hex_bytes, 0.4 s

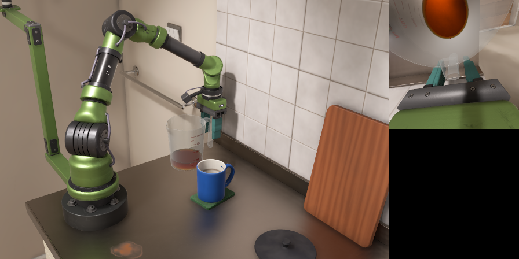R 53 612 1269, 0 100 0, -58 0 82, 45. Camera 698, 0 43 90, 100 0 0

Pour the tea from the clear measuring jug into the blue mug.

8017FC8E7800800800866
